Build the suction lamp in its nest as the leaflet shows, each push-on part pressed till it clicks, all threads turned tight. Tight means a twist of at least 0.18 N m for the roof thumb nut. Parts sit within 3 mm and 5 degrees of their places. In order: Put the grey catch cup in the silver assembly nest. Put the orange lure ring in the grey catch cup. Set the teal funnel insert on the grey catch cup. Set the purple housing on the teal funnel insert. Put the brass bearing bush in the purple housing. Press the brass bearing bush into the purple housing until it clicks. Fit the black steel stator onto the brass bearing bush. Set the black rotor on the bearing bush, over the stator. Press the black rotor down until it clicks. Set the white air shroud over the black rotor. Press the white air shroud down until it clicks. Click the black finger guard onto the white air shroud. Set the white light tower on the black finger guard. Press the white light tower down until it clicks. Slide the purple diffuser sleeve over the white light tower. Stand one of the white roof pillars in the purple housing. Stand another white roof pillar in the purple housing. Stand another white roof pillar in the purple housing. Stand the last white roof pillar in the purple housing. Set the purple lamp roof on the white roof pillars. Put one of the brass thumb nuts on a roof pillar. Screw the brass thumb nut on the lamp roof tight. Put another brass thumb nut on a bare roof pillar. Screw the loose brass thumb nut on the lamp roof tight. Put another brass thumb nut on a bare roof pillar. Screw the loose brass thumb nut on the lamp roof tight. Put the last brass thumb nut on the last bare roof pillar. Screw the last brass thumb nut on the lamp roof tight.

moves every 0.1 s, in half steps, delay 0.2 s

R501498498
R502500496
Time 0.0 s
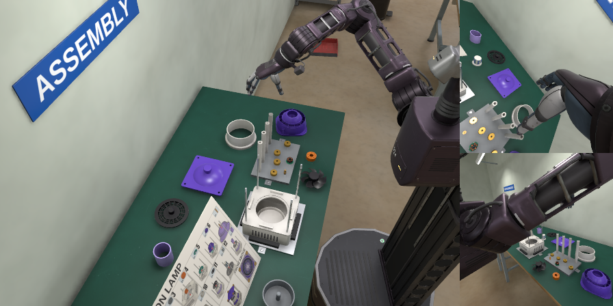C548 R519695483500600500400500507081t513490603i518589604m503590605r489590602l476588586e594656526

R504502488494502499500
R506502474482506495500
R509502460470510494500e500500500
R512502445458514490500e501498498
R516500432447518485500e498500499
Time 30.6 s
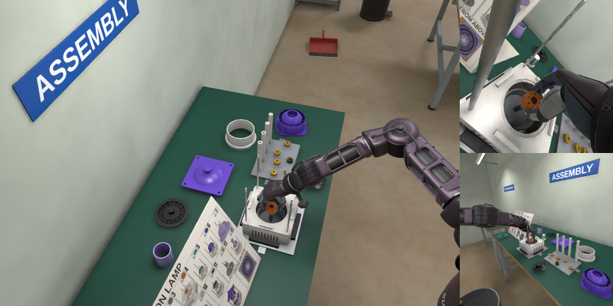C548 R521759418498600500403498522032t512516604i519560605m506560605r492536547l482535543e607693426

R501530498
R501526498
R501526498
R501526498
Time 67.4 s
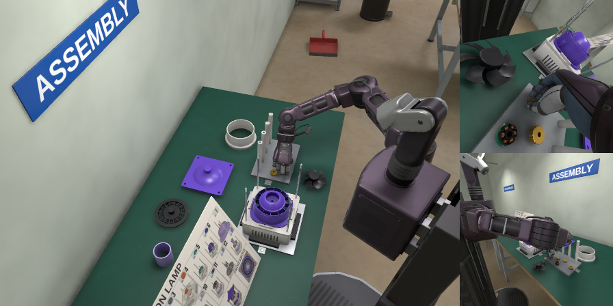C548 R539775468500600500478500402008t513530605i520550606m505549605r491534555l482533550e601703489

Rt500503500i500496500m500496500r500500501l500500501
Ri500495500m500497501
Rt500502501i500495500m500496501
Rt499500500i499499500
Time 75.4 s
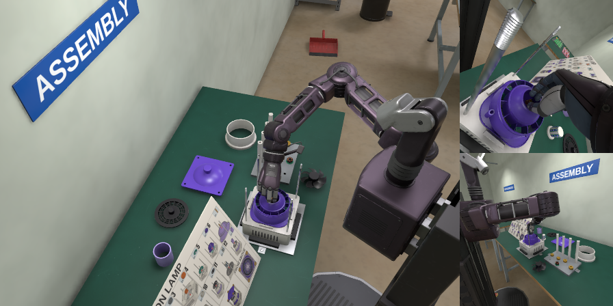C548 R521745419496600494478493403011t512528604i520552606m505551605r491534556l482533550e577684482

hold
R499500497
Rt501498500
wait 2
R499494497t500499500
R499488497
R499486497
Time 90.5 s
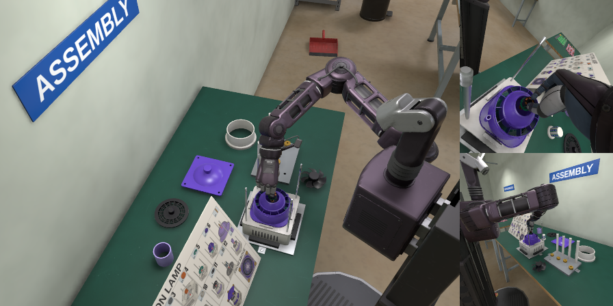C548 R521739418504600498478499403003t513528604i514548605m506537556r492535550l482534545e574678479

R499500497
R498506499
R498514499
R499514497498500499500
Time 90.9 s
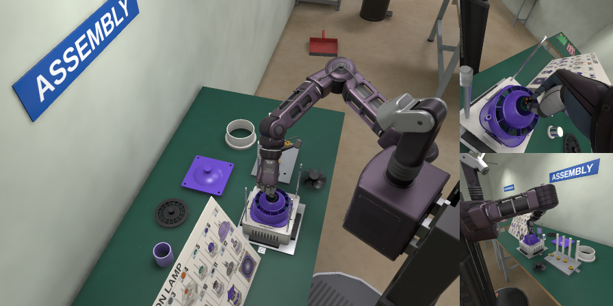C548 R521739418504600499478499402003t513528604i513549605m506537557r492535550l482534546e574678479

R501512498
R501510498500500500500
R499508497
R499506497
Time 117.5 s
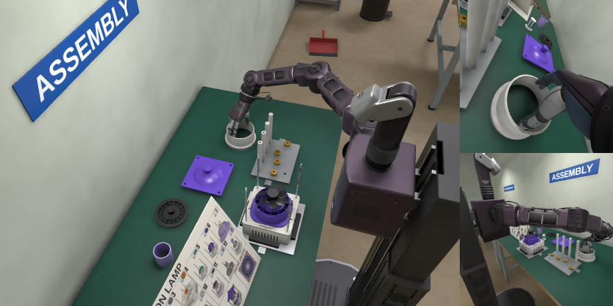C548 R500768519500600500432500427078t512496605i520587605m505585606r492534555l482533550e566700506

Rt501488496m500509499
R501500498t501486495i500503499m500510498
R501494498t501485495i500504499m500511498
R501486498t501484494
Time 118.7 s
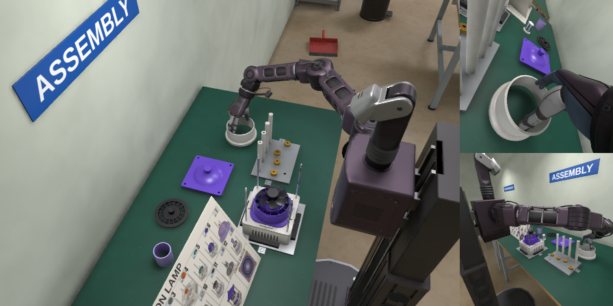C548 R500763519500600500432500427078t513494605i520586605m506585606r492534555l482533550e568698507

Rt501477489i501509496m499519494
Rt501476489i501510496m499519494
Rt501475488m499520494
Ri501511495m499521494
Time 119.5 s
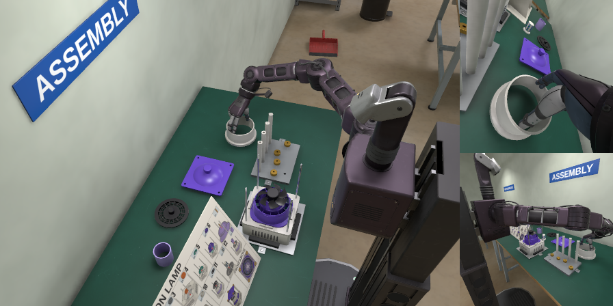C548 R500763519500600500432500427079t513496605i520587605m506586606r492534555l482533550e568698507

R501494498t502475489
R501480498i502512495m498524493
R502460496m498523492
R502432496m498523492
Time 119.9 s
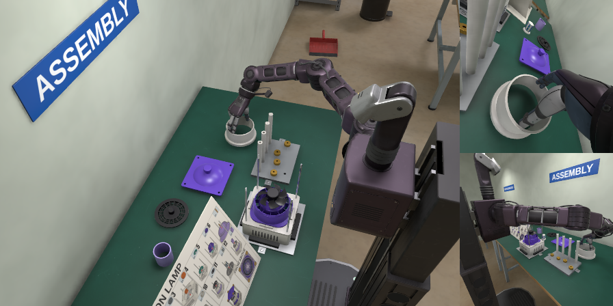C548 R500762519500600500432500427079t513498606i519589604m505588606r492534555l482533550e568698507

R501410498m498522491
R501398498
R502396496i502508496m498522491e506460501
R504394488498498499500e508456497
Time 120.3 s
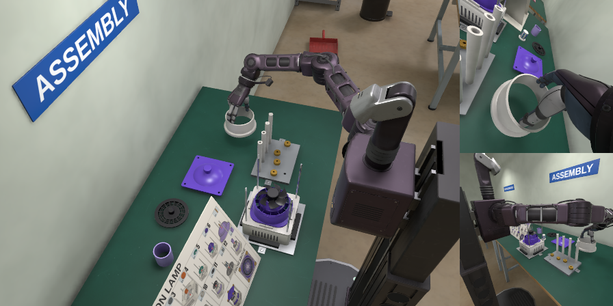C548 R500747519500600500432500427079t513499606i520591603m505589605r492534555l482533550e571692508

R505396478500496500500t502472488i502507497
R509404460500492500500
R514414442500486500500
R516430423500482500500i502505497m498523492e521476499
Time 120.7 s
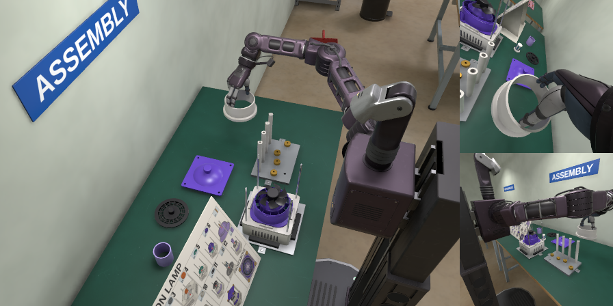C548 R500724516500600500434500425079t513499606i520591603m505589605r492534555l482533550e573684508

R518446411498480499500i502504498e521474497
R522460404497480501500t503472488i502503499
R523470402497478501500i502501500
R522474399498476499500i502499500
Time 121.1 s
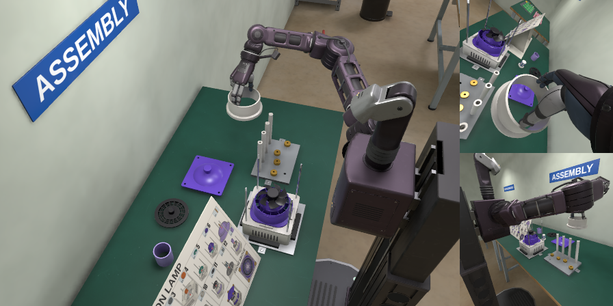C548 R504711499500600500444500417079t513498606i520590603m505589605r492534555l482533550e578678507

R521474396498476499500i501497501m498524491
R521474396497478501500i500497501m498525491e496482496
R521476396497478501500i499499501e492478494
R523476397497476501500i499501500m499526490e486480493
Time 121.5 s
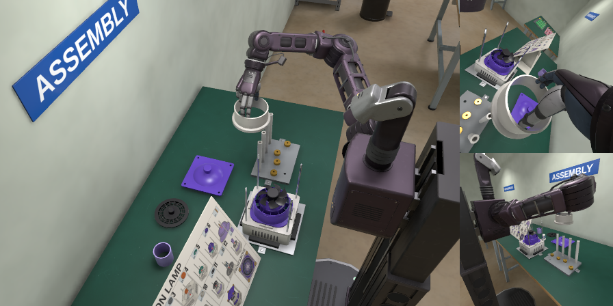C548 R509705478499600500459499409078t513497605i521588604m505588606r492534555l482533550e580676507

R521476396497476501500i499502500e478480491
R521474396497478501500t504474489m499527490e471476487
R522474395498478499500e468468484
R521476396498476499500e463464479
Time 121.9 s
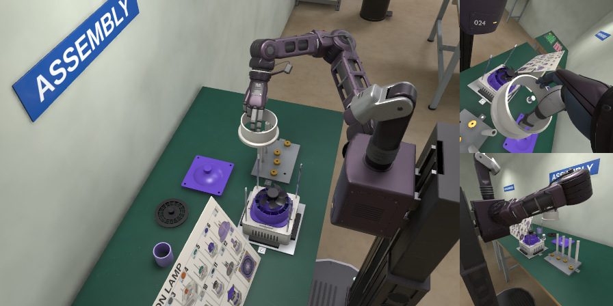C548 R513700456499600499475499403079t513497605i520589604m505588606r492534555l482533550e577671505

R521482396497476501500m499528489
R521498396497478501500
R520520403497478501500m500528489
R515552422496482498500e454496481
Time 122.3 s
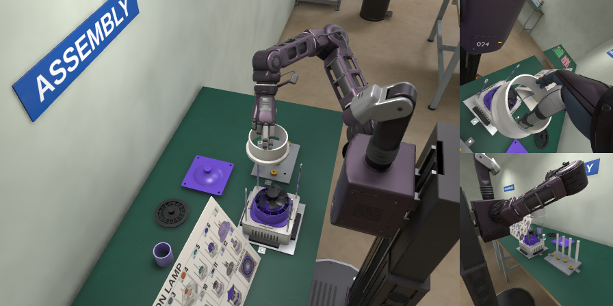C548 R518695435499600499492499400078t514497605i520589604m505588606r492534555l482533550e569663501

R510580445496488498500m499529488e461512489
R506596467497494501500m499529488e467528499
R503602486e475538505
R500604496e478538504
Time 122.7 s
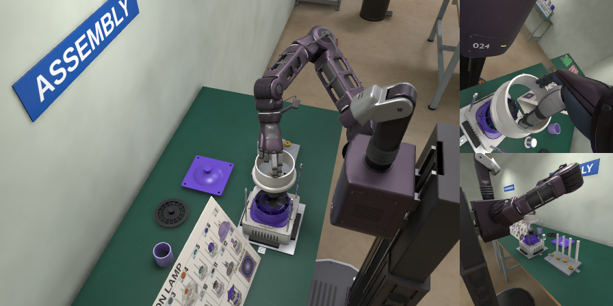C548 R521708420499600498503498400078t514497605i520589604m506588606r492534555l482533550e559662497

R499594497m499530487
R502568496t502474489
R502544496m498530487
R501520498
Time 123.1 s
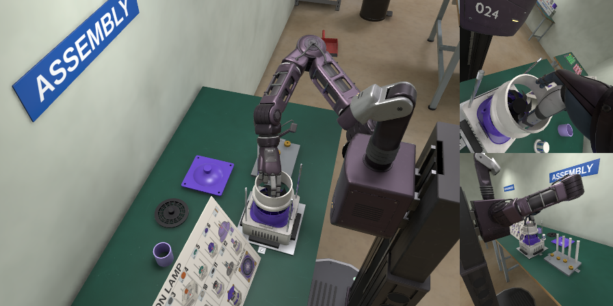C548 R521729419499600497504497400078t514498606i520589604m506588606r492534555l482533550e553670498

Rm498530487
hold
Rm499531487
R499500497t504474489
R499508497m499531486
R501514498
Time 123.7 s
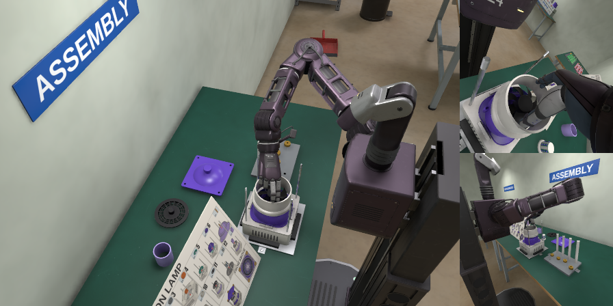C548 R521733419499600497504497400078t513498605i520589604m505588606r492534555l482533550e552673498

R501516498502498501500
R501514498t505473489
R499512497
R501510498
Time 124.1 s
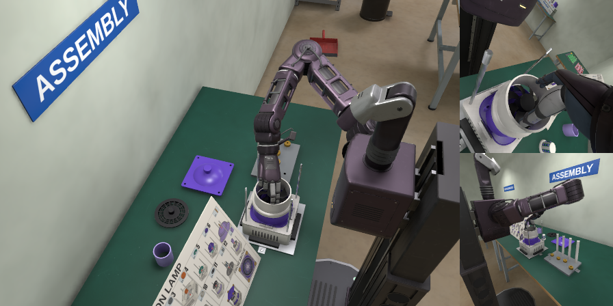C548 R521736419499600497504497400078t513498606i520589604m505589606r492534555l482533550e551674498

R501510498
R501508498
R500504496t503472489
hold
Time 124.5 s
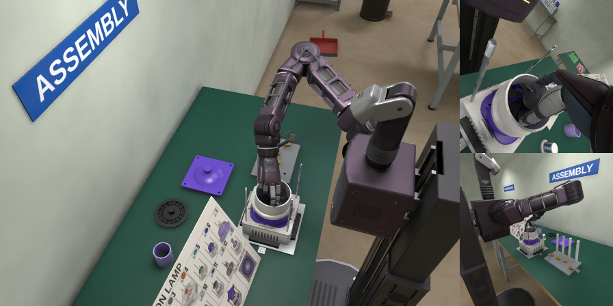C548 R521738420499600498504498400078t514499606i520589604m505589606r492534555l482533550e550675498

R501504498
Rt503472488
Rt503471488
Rt503470487
Rt501485495i500496501m499514495
Rt500497498i500495501m500501499
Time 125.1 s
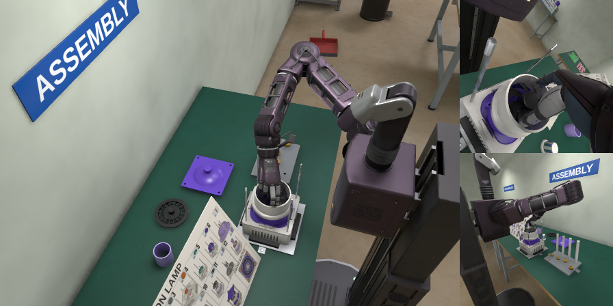C548 R521738419498600498504498400078t513498605i520589604m505589605r492534555l482533550e550675497

Rt500500499i500494501m500496500
Ri500495500m500494500
Ri500496500
Rt499500500m500495500
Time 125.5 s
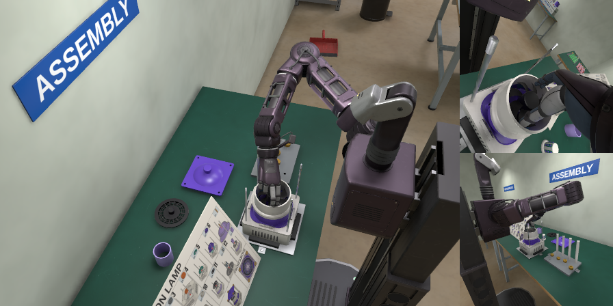C548 R521739419498600498504498400074t513498605i520583606m505586605r492534555l482533550e550676498

Rt499503501i500497500m500496500
Rt500527501i499486501m500485500r500501498l500500498
Rt500503500i500498500m500496500r500501500l500500499
Rt501520498i499491500m500490499r500500499l500500499
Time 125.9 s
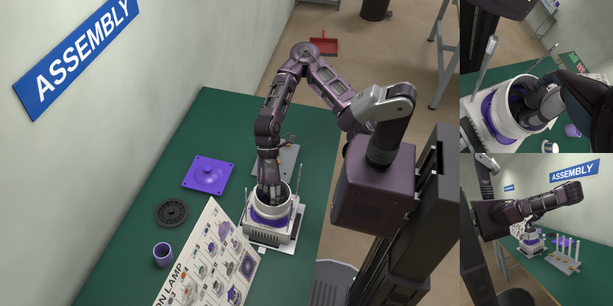C548 R521739419499600498504498400065t513501606i520578606m505579605r492534555l482533550e550676498

Rt500486498i501508499m500508500r500500501l500500501
hold
hold
hold
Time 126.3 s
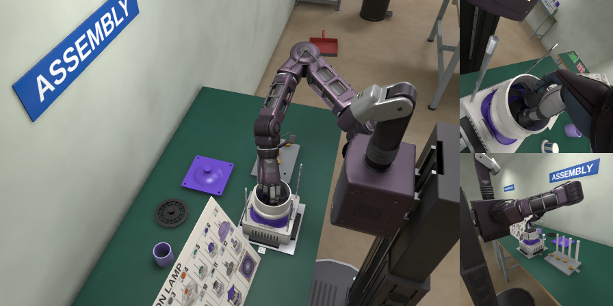C548 R521739419499600498504498400052t513510606i520574606m505575605r492534555l482533549e550676498

Ri500501500
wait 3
R499502497
hold
hold
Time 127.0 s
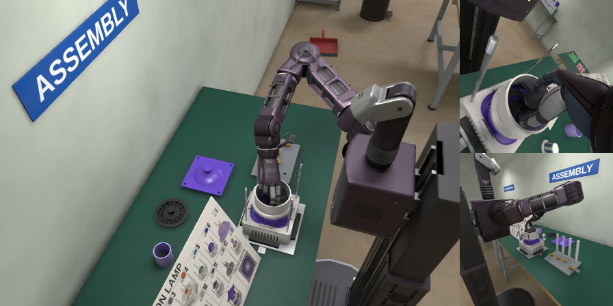C548 R521739419499600498504498400068t513499605i520580605m505580605r492534555l482533550e550676498

hold
R501490498
R502480496t500494500i500506500m500506500e505486498
R503480495499500497500t500490499i500510499m500510500e504486497
R502486492497500496500
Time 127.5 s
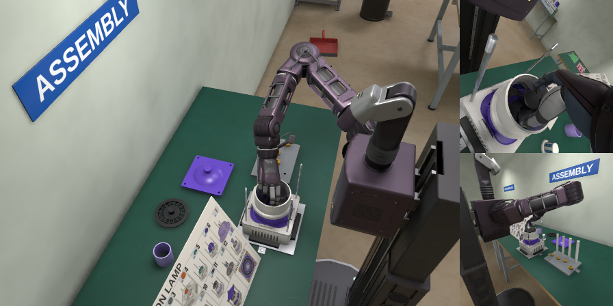C548 R521738419499600498504498400068t513499605i520580605m505580605r492534555l482533550e550675498

hold
hold
hold
hold
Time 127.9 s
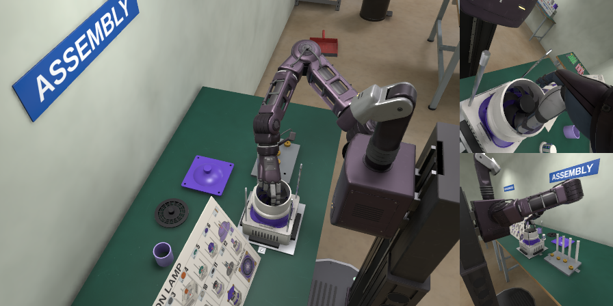C548 R521735419500600496504496400081t513490603i520589604m505590605r492534555l482533550e550674497

R502506496
R502512496
R499516497
R499518497
R500524500
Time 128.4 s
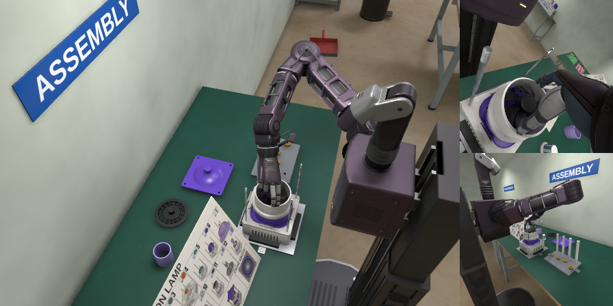C548 R521737418500600496504496400081t513489603i520589604m505589605r492534555l482533550e550674497

R499530502
hold
Rt501502501m500502502
R498528504t501503501
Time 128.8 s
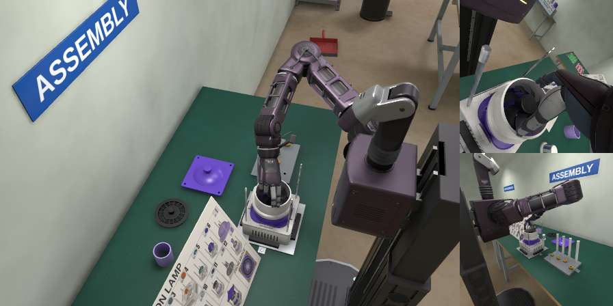C548 R521737418499600497504497400081t512488603i520589604m505588604r492534555l482533550e549675497

hold
R499526502t501503501m499502502
R499512502
R499492502t501511502i500495501m500493501
R498460499t501517501i500488501m500488500
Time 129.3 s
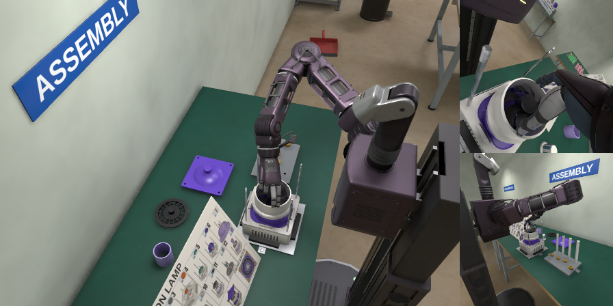C548 R521737418499600496504496400081t512488603i520589604m506589605r492534555l482533550e550675497

R499424497i500486501e519464498
R502404496t500511500i500488500m500489500e525454499
R496398498500502500500t499514500i500489500m500488500e524456497
R472408502501510498500t499509500i500489500m500488500e513462491
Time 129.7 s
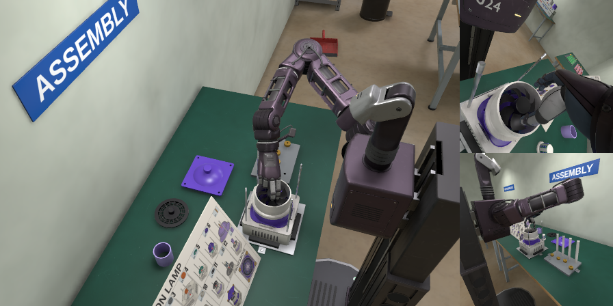C548 R521729419500600496504496400062t513504605i520578606m505579605r492534555l482533550e552671497

R445428506501520498500t500507500i500489500m500488500e498470486
R420466507501528498500t500503500i500495500m500495500e482482482
R404506508500534500500t501500500m500499500e470494480
R399532509502536501500t502521495i499489498m500490497r500500499l500500499
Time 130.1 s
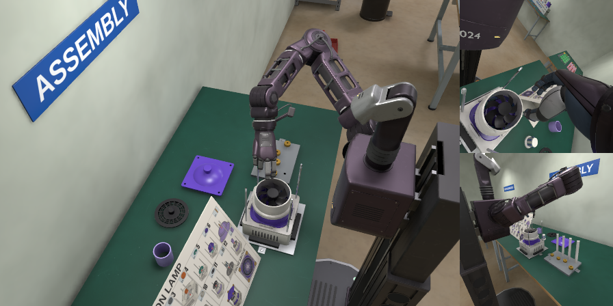C548 R515710420500600497497497400036t512515605i520564606m505565605r492534555l482533550e554663495

R402542513502536501500t500501500i500498500m500498500r500499500l501500500
R402546511502534501500t501516496i499491498m500491498r500500499l500500499
R403546509502534501500t499491501i500505500m500503501r500500501l500500501e455506468
R403546509502536501500t499492501
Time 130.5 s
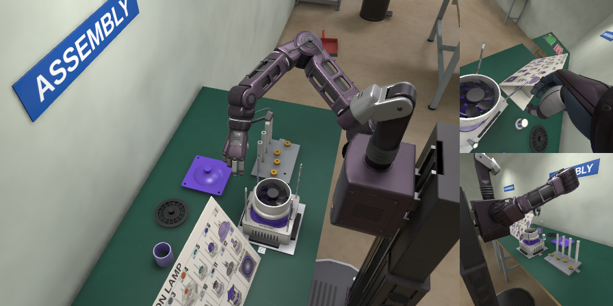C548 R494714422500600497471497404017t514527603i520556605m505557604r492534555l482533549e547663491

R402546511502536501500m500505501
R404546512502534501500i500502501
R404546512504534502500e450520457
R403550509504536502500e449522450
